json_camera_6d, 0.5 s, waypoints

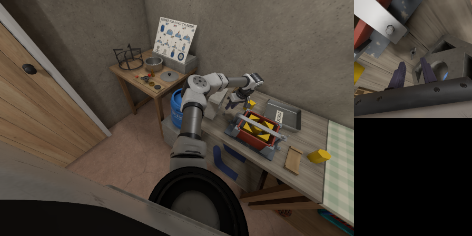R 348 -71 780, -16 50 85, -95 15 -26, 34. Base. Camera 1432, 0 -62 -79
{"arm": {"position": [0.348, -0.071, 0.780], "rotation": [0.255, 0.853, -0.455, -0.954, 0.145, -0.262], "gripper": 0.034}, "base": [0.000, 0.000, 0.000]}

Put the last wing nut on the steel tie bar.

{"arm": {"position": [0.338, -0.033, 0.837], "rotation": [0.256, 0.851, -0.458, -0.954, 0.145, -0.263], "gripper": 0.034}, "base": [0.000, 0.000, 0.000]}
